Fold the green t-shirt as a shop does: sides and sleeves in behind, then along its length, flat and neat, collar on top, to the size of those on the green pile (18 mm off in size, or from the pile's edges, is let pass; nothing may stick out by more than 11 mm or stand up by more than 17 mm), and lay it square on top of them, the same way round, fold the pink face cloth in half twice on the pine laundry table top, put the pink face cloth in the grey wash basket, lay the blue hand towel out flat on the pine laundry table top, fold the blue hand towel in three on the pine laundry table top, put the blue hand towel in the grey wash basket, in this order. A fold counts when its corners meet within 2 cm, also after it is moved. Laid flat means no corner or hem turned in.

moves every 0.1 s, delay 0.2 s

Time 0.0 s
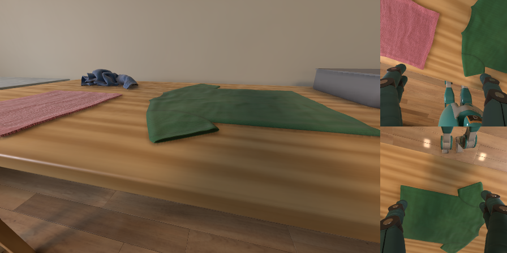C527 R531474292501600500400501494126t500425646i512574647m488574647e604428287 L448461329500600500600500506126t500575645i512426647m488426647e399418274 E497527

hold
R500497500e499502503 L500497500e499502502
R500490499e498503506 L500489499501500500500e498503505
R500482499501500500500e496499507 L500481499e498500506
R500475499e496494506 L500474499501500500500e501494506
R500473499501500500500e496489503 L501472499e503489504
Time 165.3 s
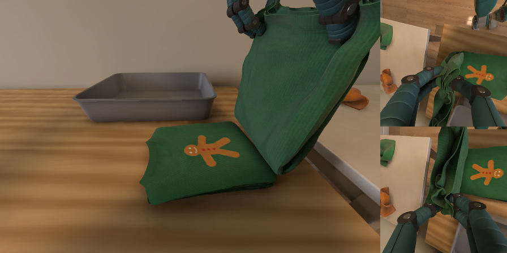C534 R531498325537592491410533471000t500489647i512506647m488506647e583439315 L539497289533594507408534480003t500511646i512492648m488490647e463411247 E471534

hold
R499501500 L499502500500500499500
R499504500500500499500 L498504499
R497506499500500498500 L497506499501500498500
R496507499500500498500 L496507499
R494508498501501498500 L493508498500501498500
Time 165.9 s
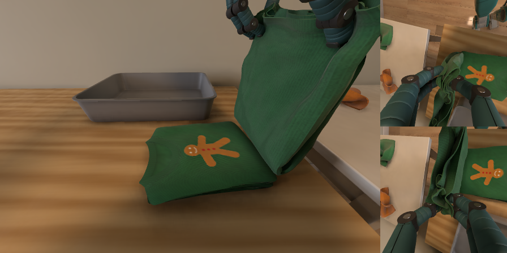C534 R531499324538592491411534471000t500489647i512506647m488506647e582439315 L538498289534594507409535480003t500511646i512492648m488490647e462411248 E471534

R492507498501501497500e487496502 L491507498500501497500
R489506498501500497500e482493502 L488507498501500497500
R487505498501500497500e481497503 L486506498501500497500
R486506498500501497500e480501504 L485506497500501497500
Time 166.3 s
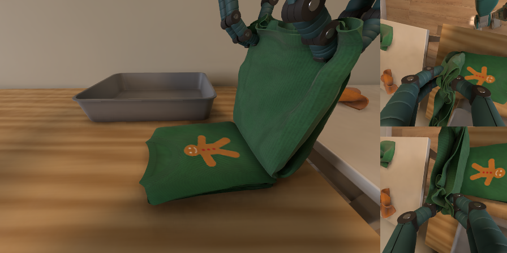C534 R528503324542590492412539472000t500489647i512506647m488506647e576438316 L534502288538592508410539481003t500511646i512492648m488490647e457412248 E471534

R485505498500501497500 L484504497500501497500
R484505498501500497500e478498502 L483505497500500497500
R484505498501500497500e476494500 L483505497501500497500
R484505498501501497500e477496500 L484505497501501497500
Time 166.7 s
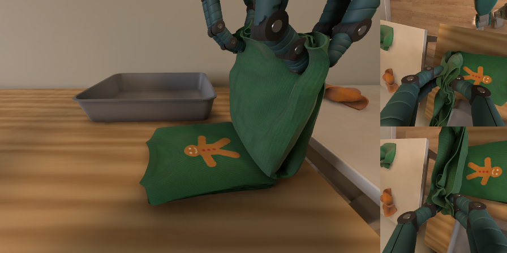C534 R522505323546588492413542473000t500489647i512506647m488506647e567439318 L528504287542590508411543482003t500511646i512492648m488490647e449413248 E471534

R485505498501501497500e479501501 L485506498500501497500
R486507498500500497500 L485507498500500497500
R486507498500500497500 L486506498501500497500
R487507498501500497500e479500499 L486507497500501497500
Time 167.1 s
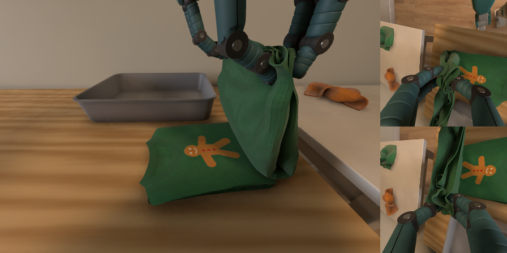C534 R515508322550586493415547475000t500489647i512506647m488506647e557439318 L521507286546588509414547483003t500511646i512492648m488490647e440414248 E471534

R487508498501500497500e478495496 L486508498500501497500
R486508499501500497500e478499497 L486509498500500497500
R487508499501501498500e481504498 L487508498501500497500
R488511498500501497500e481508499 L487511497500500496500
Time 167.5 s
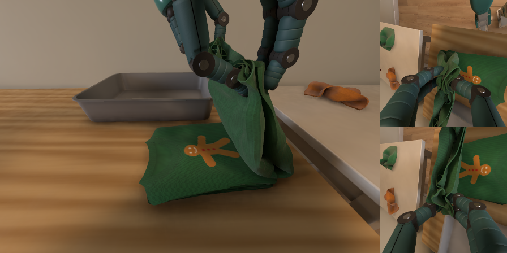C534 R509511321554584493418551475000t500489647i512506647m488506647e548438317 L515510285550586509416551485003t500511646i512492648m488490647e433417247 E471534

R487509498500500497500 L487509498501500497500
R488510498500500497500 L487510498500500497500
R489508499501500498500 L489508499500501497500
R491508499501500498500 L491508499500501498500
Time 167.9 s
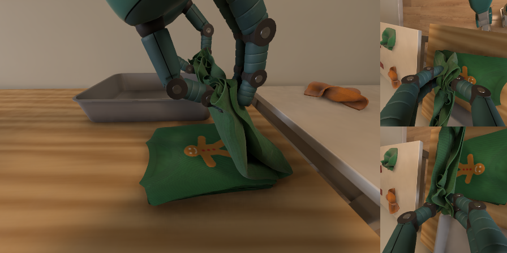C534 R503515320558581493420555476000t500489647i512506647m488506647e539442316 L509515284555583510419556485003t500511646i512492648m488490647e425422247 E471534

R493507499 L493507498500500498500
R495505500500500499500 L494505499
R496503500500500499500 L496503499501500499500
L498502500
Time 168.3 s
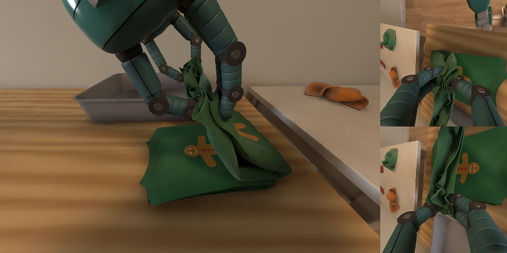C534 R500518319560580494421557477000t500489647i512506647m488506647e535445316 L506517284558581510420558485003t500511646i512492648m488490647e420426247 E471534

hold
R500500500 L500500500
hold
hold
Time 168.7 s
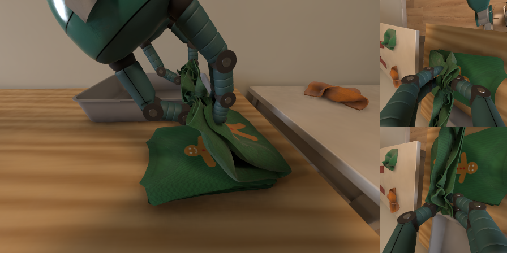C534 R499519319560579494422558477000t500489647i512506647m488506647e534445316 L505518284558581511420559486003t500511646i512492648m488490647e420426246 E471534

hold
R498502500500500499500 L498502499
R496504500 L496504499500500499500
R494507499501501498500 L493506499500500498500
R492508499501501498500 L492508499500501498500
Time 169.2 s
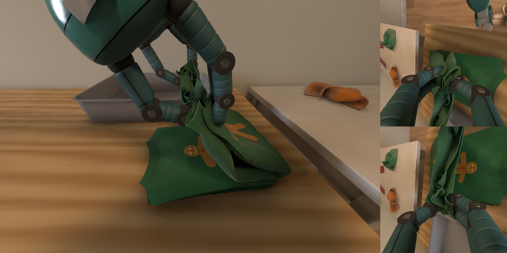C534 R498520319561579494422559477000t500489647i512506647m488506647e532446315 L504519284559580511421560486003t500511646i512492648m488490647e419427246 E471534

R491510499500500498500 L490510498500501497500
R490512499500500497500e481506493 L489512498500501497500
R490513499501500497500e478503490 L489513498500500497500
R489512499501500497500e480506491 L490513498501500497500
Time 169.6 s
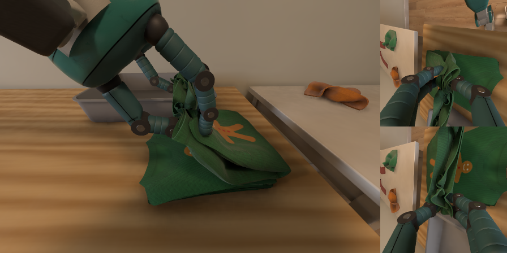C534 R495524319564577493424561478000t500489647i512506647m488506647e526449313 L500523283562578510423563487003t500511646i512492648m488490647e413433245 E471534

R490512498501501497500e483512493 L490512498501501497500
R491515498500501497500e484516494 L490514498500501497500
R491513500501500497500 L490512499500500497500
R491514499501500497500 L491514498500500497500
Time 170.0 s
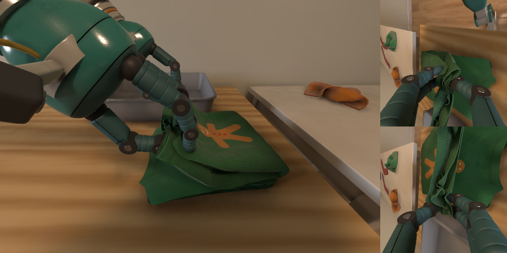C534 R491530318567574493427565479000t500489647i512506647m488506647e518454310 L495529282565575510426566488003t500511646i512492648m488490647e406442244 E471534

R491513499501500497500 L492514498501500497500
R492513499500500497500 L492514499501500497500
R492514499500500497500 L492513499500500497500
R492514499501499497500 L492514498500500497500
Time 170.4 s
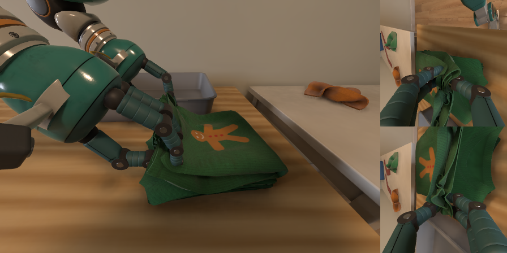C534 R487536317571570494430569480000t500489647i512506647m488506647e511461306 L492535282569572511429569489003t500511646i512492648m488490647e400450241 E471534

R493513499501499497500 L492513498501500497500
R494511499 L494511499501500497500
R496508500501500499500 L496508499500500498500
R497506500501500499500 L497506500
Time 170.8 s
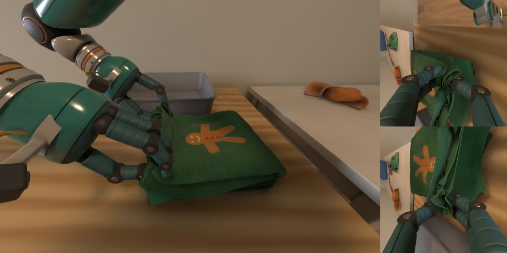C534 R483542317574567495433572480000t500489647i512506647m488506647e506469301 L488541281572569511432573490003t500511646i512492648m488490647e396459238 E471534

R499503500500500499500
R500501500 L500501499500500499500
hold
hold
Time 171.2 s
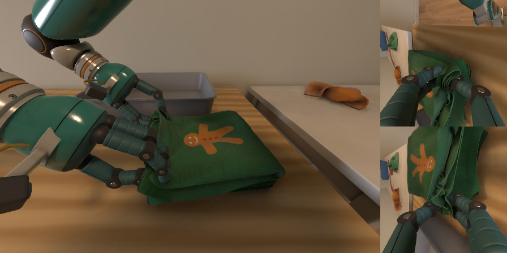C534 R483543317574567495434572480000t500489647i512506647m488506647e504471300 L488542281572568511433573490003t500511646i512492648m488490647e395462237 E471534

L500500500
Rt500511494i500494497m500494497 Lt500490495i500508495m500508496
Rt500499497i500506499m500506499 Lt500502498i500496498m500497499
Rt500486499i500518500m500519500 Lt500514499i500484498m500486499
Rt500482499i500521500m500521500 L501500500t500518500i500481499m500483500
Rt500482500i500519500m500519500 Lt500518500i500482499m500483499
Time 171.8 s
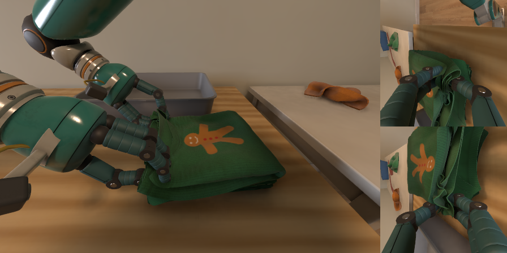C534 R483543317574567495434572480015t500483645i512515646m488515646e504471300 L488542281573568511433574490017t500518645i512485646m488483646e395462237 E471534

Rt500491500i500510500m500510500 Lt500509500i500490500m500491500
Rt500497500i500504500m500504500 Lt500503500i500496500m500497500
Lt500499500
R501500500t500501500
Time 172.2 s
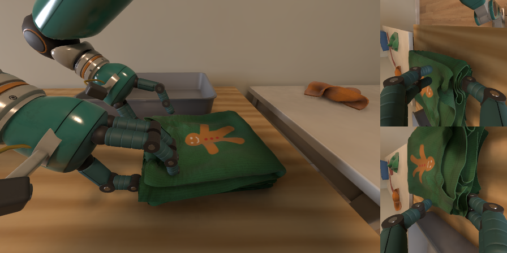C534 R483543317574567495434572480041t500470645i512528646m488528646e504471300 L488542281573568511433574490041t500530645i512472646m488471647e395462237 E471534

R502500501 L501499500
R502499501i500499500 L502499500
R502499500 L502499500
R502499500 L502499501
R502498500 L502499501
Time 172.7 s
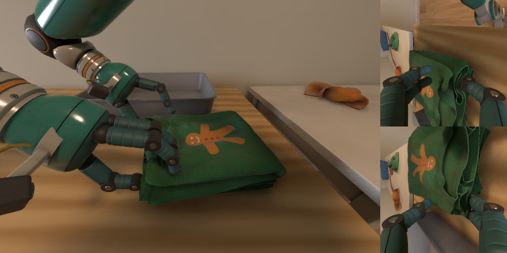C534 R484542317574567495434572481040t500471645i512528646m488528646e505471301 L489542281573568511433574490041t500529645i512472646m488472647e395462238 E471534

R501498501 L502498500
R501498501 L502498500
R502498500 L502498500
R502498500 L502498500
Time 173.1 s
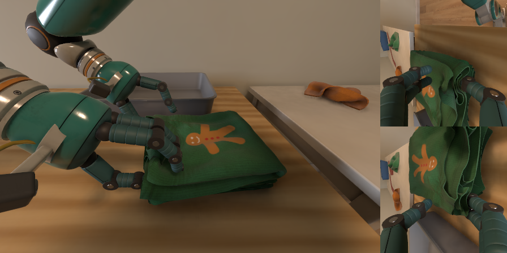C534 R485542317574567495434572480040t500471645i512528646m488528646e506470301 L490541282573568511433574490041t500529645i512472646m488472647e396461238 E471534

R502498501 L502498500
R502498501 L502498500
R502498501 L502498500
R501498500 L501498501
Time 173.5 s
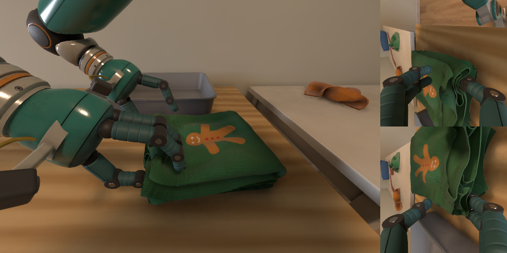C534 R485541318574567495434572480040t500471645i512528646m488528646e507469302 L490540282573568511433574490041t500529645i512472646m488472647e396460239 E471534

L500499500500500501500
R497500500 L497500500
R494500499500500501500 L494500499500500501500
R491500498499500502500 L491500499500500501500
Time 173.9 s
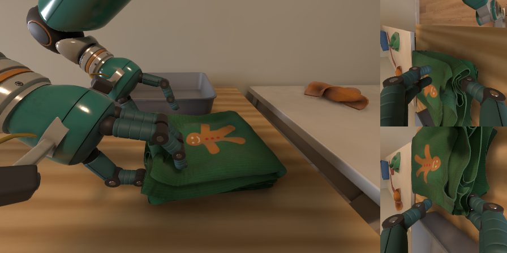C534 R485540318574567495434572481040t500471645i512528646m488528646e507468302 L490540282572568511432573490041t500529645i512472646m488472647e397459239 E471534

R488500498499500503500 L489500498500500502500
R487501498500500503500 L487500498499500503500
R486500498500500503500 L486500498499500503500
R486500498500500503500 L486500498499500503500
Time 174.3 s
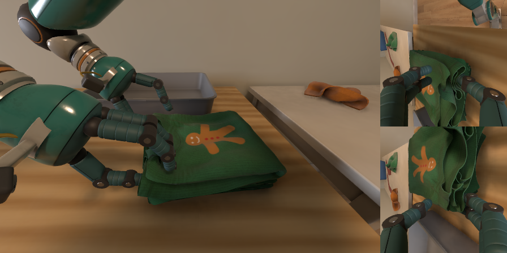C534 R480541317572569494431570480040t500471645i512528646m488528646e504470300 L485540281570571511430571489041t500529645i512472646m488472647e395457237 E471534

R488500498500500503500 L487500498499500504500e496494494
R489499498499500504500 L489500499500500504500
R490499499499500505500 L490499499500500504500
R491499499499500505500 L491498498499500505500
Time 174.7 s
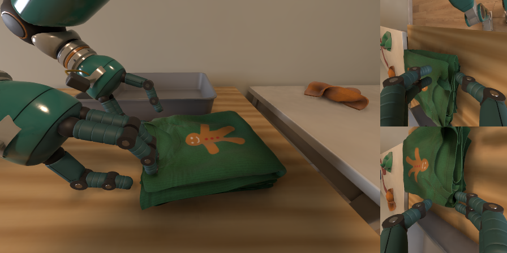C534 R474541316567574493427565480040t500471645i512528646m488528646e501471297 L479540280566575511426566489041t500529645i512472646m488472647e393455234 E471534

R492497499499500505500 L492497499499500506500
R492495499499500505500e501489502 L492496499499500506500
R492494499499500506500e502487503 L492495499499500505500
R493494499500500506500 L492494499499500505500
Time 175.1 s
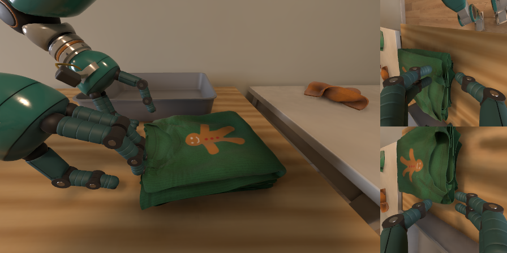C534 R471539315562578492423560479040t500471645i512528646m488528646e501469297 L476539279560580509421561488041t500529645i512472646m488472647e395448235 E471534

R493492499500500505500 L493493499499500506500
R494493498499500505500 L494493499499500506500
R494491499499500505500 L494491499499500505500
R495490500499500505500 L495490499499500505500
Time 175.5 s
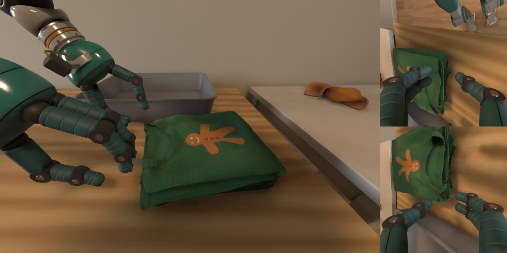C534 R467536315555583492418552478040t500471645i512528646m488528646e503464299 L472535279552585508416553487041t500529645i512472646m488472647e397441235 E471534

R496491499499500505500 L496490499499500505500
R497490500499500505500 L497490499499500505500
R498490500499500505500 L498491500499500505500
R499491500499500504500 L499491500500500504500
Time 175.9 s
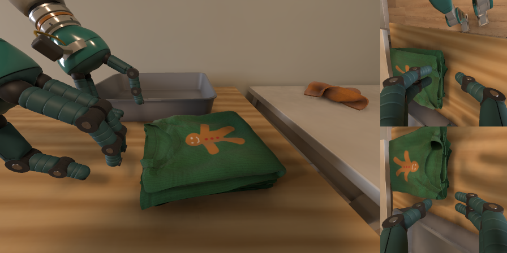C534 R465532315549587491414546477040t500471645i512528646m488528646e506460301 L470531278546589507413547486041t500529645i512472646m488472647e400434234 E471534

R499493499499500503500 L499493500500500503500
R499495499500500502500 L499495500
R500498500500500501500 L499497500499500501500
L500499500
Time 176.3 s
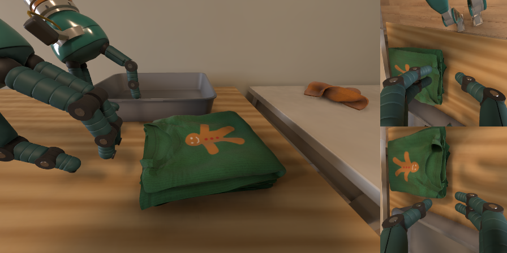C534 R465529314545589490412542477040t500471645i512528646m488528646e509456304 L470529278543590507411543486041t500529645i512472646m488472647e402430234 E471534

hold
hold
L500500500
B498500496
B494502484
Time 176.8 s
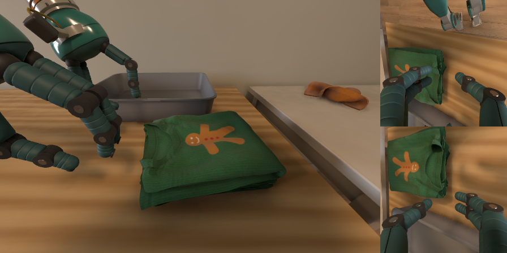C534 R465529314545589490412542477040t500471645i512528646m488528646e509456304 L470528278542590506411543486041t500529645i512472646m488472647e402429234 E471534

B488504469
B482506455
B477508444
R500499499 B473510435
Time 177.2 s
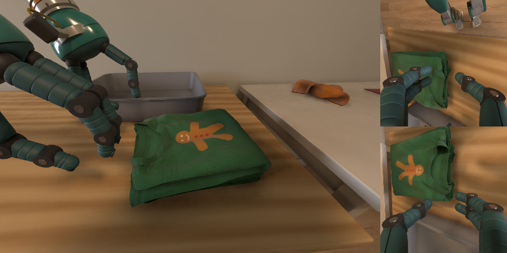C534 R465529314545589490412542477040t500471645i512528646m488528646e509456303 L470528278542590506411543486041t500529645i512472646m488472647e403429234 E472534

B472511430
B472511430
B474510434
B477508441
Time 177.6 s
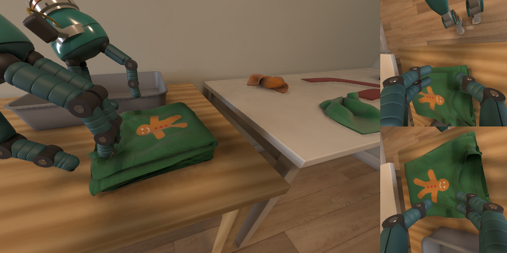C534 R465529315545589490412542477040t500471645i512528646m488528646e509456304 L470528278542590506411543486041t500529645i512472646m488472647e402429234 E471534

B481507450
B486505464
R499500501500500500500 B491503479
hold
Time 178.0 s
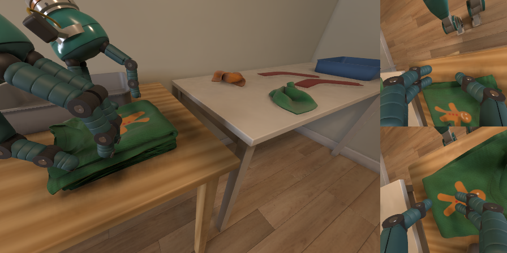C534 R465529315545589490412542477040t500471645i512528646m488528646e508456305 L470528278542590506411543486041t500529645i512472646m488472647e402429234 E471534

hold
hold
hold
hold
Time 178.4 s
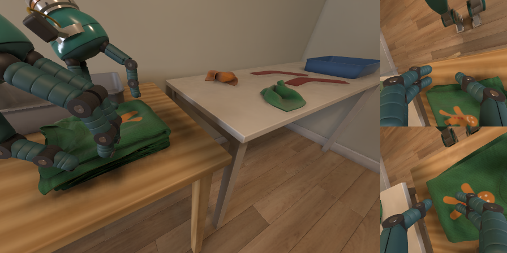C534 R465529315545589490412542477040t500471645i512528646m488528646e509456304 L470528278542590506411543486041t500529645i512472646m488472647e403429234 E471534

hold
E512496
E538488
E570479
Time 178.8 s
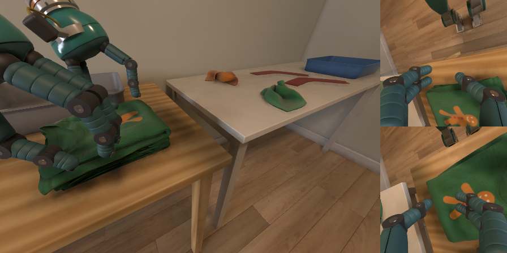C534 R467529315544589489411542479040t500471645i512528646m488528646e511456303 L471529279542590505410543488041t500529645i512472646m488472647e403430237 E473534

E592473
E594472
E573478
hold
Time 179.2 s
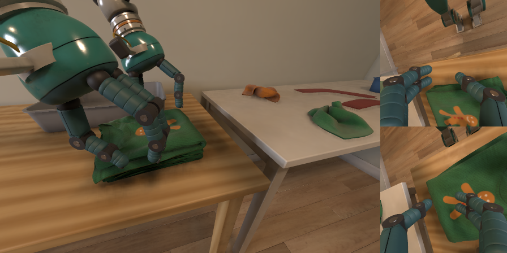C528 R497531321539589475409542508040t500471645i512528646m488528646e535458296 L489531285542590492411543517041t500529645i512472646m488472647e411432267 E491528

hold
hold
hold
hold
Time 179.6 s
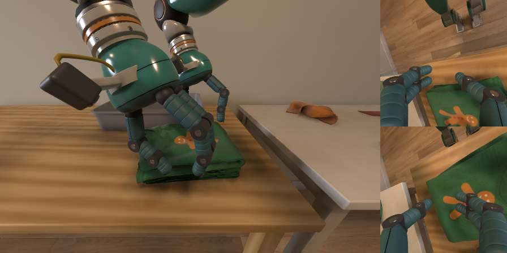C526 R511533320534589470412542522040t500471645i512528646m488528646e544459290 L498532286540590486415543530041t500529645i512472646m488472647e417433279 E500526

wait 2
R500500500500498501500t500492500i500508500m500508500 L500500500501501501500t500508500i500492500m500492500
R501500501500496501500t500484500i500516500m500516500 L499500501502502501500t500517500i500484500m500484500
R502500501500494501500t500476500i500524500m500524500 L499500501503504502500t500519500i500481500m500481500
R501500501499492502500t500473500i500528500m500527500 L498500502503505503500
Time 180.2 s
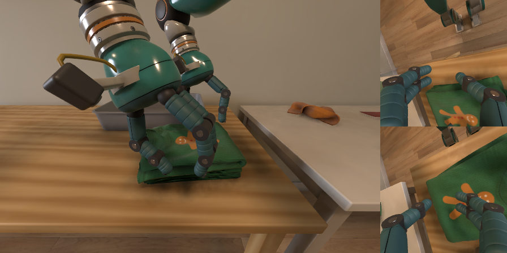C526 R511533320534589471411541519051t500465646i512533647m488534647e545459290 L498532286539591486415542532052t500535645i512466646m488466647e418432279 E500526

R502499501499490503500t500472500i500529500m500528500 L498500502504506504500
R502500501499488503500t500476500 L498500503506507504500
R503500502499486504500t500484499i500512500m500512500 L497499503507508505500
R503500502499485504500t500493499i500508499m500509499 L496499503507509506500
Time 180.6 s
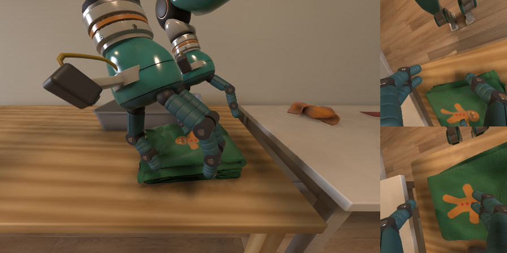C526 R512532321535590475407537505116t500432646i512566647m488565647e547458290 L497532287533594489416534542079t500549645i512452646m488452647e421430279 E500526

R504499501499484504500 L496500504507509506500
R504499502499483505500 L496500504507510506500
R503499502499483505500m500501500e510493500 L495500503508510506500
R503500502499483504500 L495500504508510506500
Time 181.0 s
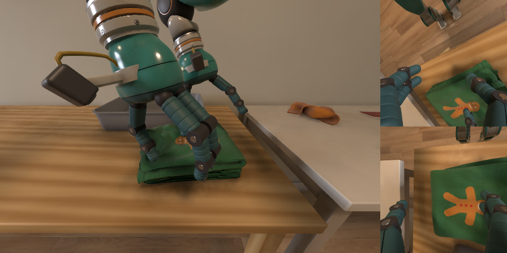C526 R513532322534593483407530478126t500425645i512574646m488574646e552457290 L494532289522597496421520559080t500549645i512452646m488452647e427425278 E500526

R504500502499483504500 L495499504508510506500
R504500502498483505500 L495500504508510507500
R504500502498483505500 L495500504508510507500
R504500502499483505500 L495500504508510506500
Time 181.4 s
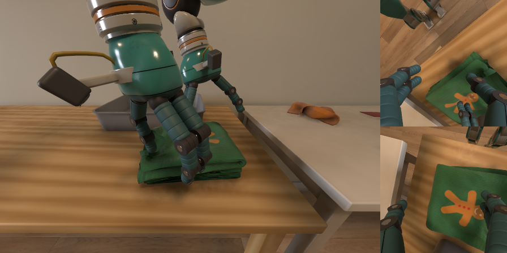C526 R515532323531595489414522454126t500425645i512574646m488574646e556455290 L492532291513599506430505572080t500549645i512452646m488452647e433420276 E500526

R503499501499483504500e512495499 L494500504507510506500
R503499502499483504500 L494500504507510506500
R504500502499484505500 L494500504508510506500
R504500502499483505500 L494500504508510507500e511496497
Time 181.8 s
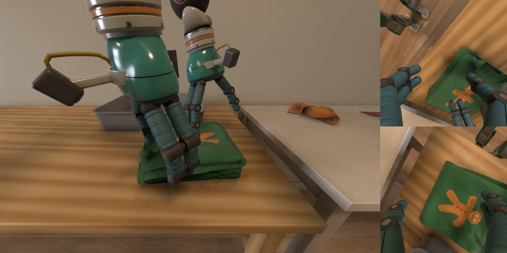C526 R516532324526596495428516433126t500425645i512574646m488574646e562453290 L489532293506599516442490581080t500549645i512452646m488452647e439417274 E500526

R505500502499483504500 L494500504508510506500e502502501
R504500502499483504500 L494501504508510506500e503501501
R504499503499483505500 L493501505508510506500e503501501
R504500502498483505500 L494501505508510506500e500506504
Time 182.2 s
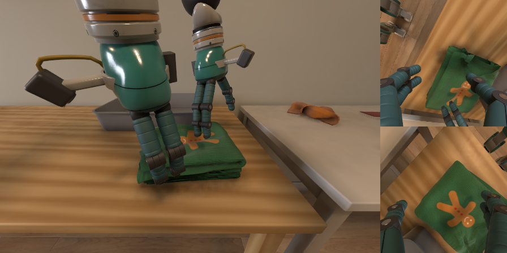C526 R518532325520598499447510416126t500425645i512574646m488574646e568453290 L487532295500596528457475587080t500549645i512452646m488452647e442416273 E500526

R504500502498483504500 L494501504507510506500e500504503
R504500503499484504500 L493501504507509506500e499506504
R503497503499483505500 L493499504508510507500e498506504
R504501502499483505500 L493501504508510506500e499508505
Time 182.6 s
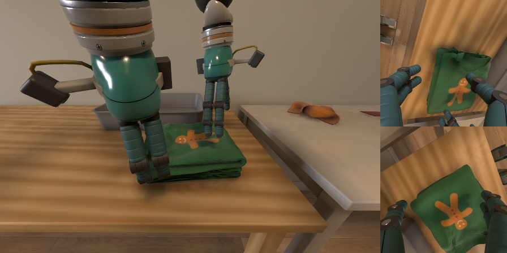C526 R520532326513599501469505405126t500425645i512574646m488574646e574453289 L483532297496592539473461588080t500549645i512452646m488452647e442418275 E500526

R504501502499484505500 L493501504508510506500e498508505
R504500502499485504500 L494503505506508505500e494511507
R503498503499485504500 L494508505504505503500e496514508
R503502501498487503500 L493518503e498518511
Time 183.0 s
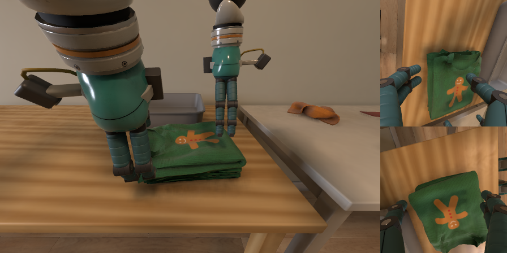C526 R521532327506600502491502400126t500425645i512574646m488574646e579455288 L481533300494587549488451586080t500549645i512452646m488452647e440421277 E500526

R503500502499490503500 L495521503e494524513
R502499502500492502500 L496521503e489528514
R501500501500494502500 L497518502e491522511
R501500500500495501500 L497513502e497514506
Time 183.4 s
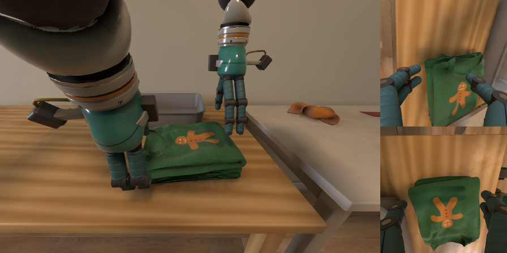C526 R522532328501600501507500400126t500425645i512574646m488574646e582456287 L479541301494587550489450586080t500549645i512452646m488452647e437431282 E500526

L499506501
hold
R500502500499500500500
hold
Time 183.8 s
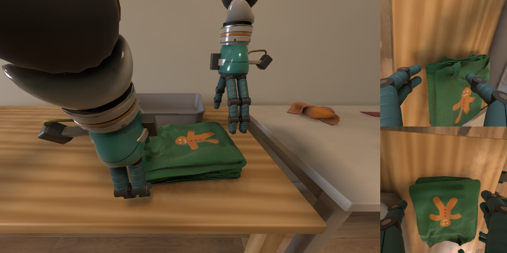C526 R522532328500600500512500401126t500425645i512574646m488574646e583456287 L478545301494587550489450586080t500549645i512452646m488452647e437435284 E500526

hold
R500503500 L500500501e497502501
R500507500 L500500503e493505502
R501512500 L499500505e491506502
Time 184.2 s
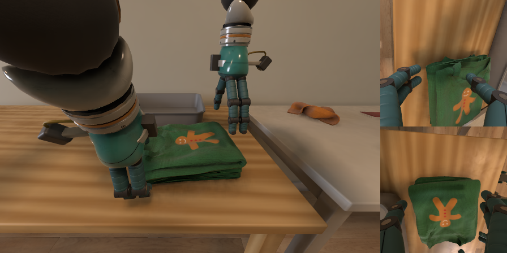C526 R522532328500600500512500401126t500425645i512574646m488574646e583456287 L478544302494587550489450586080t500549645i512452646m488452647e436435284 E500526

R501513500 L499499506e491505501
R501514500 L500500506e494504500
R500514500 L500500506
R500515500 L500500506
